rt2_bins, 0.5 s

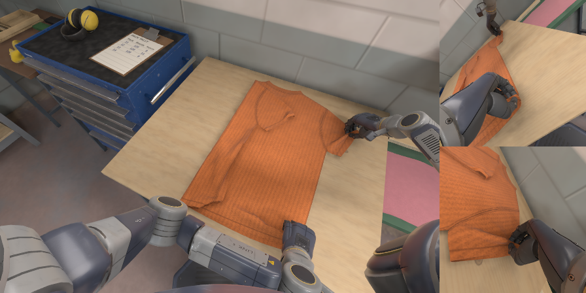R 561 -513 141, 7 -7 -100, 97 26 5, 1, tips 17 47 117, 21 62 123, 4 64 123, -12 66 121, -28 69 109. L 176 -216 141, 4 -3 -100, -84 53 -5, 0, tips 17 -46 118, 20 -61 123, 5 -62 123, -13 -66 122, -28 -68 109. Base. Head 0 57. Camera 102 -2 776, 54 0 -84, 0 -100 0

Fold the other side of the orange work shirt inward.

0 133 129 128 130 122 128 255 128 132 127 128 124 127 128 123 128 128 124 128 128 124 128 132 125 128 125 123 127 255 128 124 127 128 133 127 128 133 128 128 133 128 128 133 128 128 128 128 128 128
